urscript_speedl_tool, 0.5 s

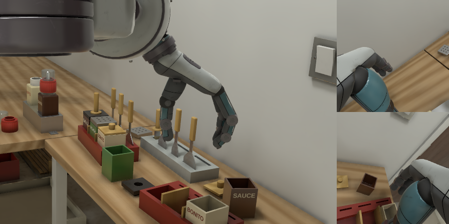R 69 318 926, 1 100 0, 100 -1 -6, 76, tips 21 10 153, 30 106 155, 5 106 155. L -354 252 1608, 0 100 0, -90 0 -44, 119, tips 21 14 152, 30 -130 154, 6 -130 154. Base. Camera 516, 2 29 96, 100 -7 0

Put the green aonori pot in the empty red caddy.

speedl(in_tool([0.041, -0.033, 0.014, 0.00, 0.01, -0.73]), a=5) # right
rq_move(91) # right
set_thumb([0.000, 0.000, 0.000]) # right
set_index([0.000, 0.000, 0.000]) # right
set_middle([0.000, 0.000, 0.000]) # right
speedl(in_tool([0.000, 0.000, 0.000, 0.00, 0.00, 0.00]), a=5) # left
rq_move(0) # left
set_thumb([0.000, 0.000, 0.000]) # left
set_index([0.000, 0.000, 0.000]) # left
set_middle([0.000, 0.000, 0.000]) # left
set_base([0.000, 0.000, 0.000])
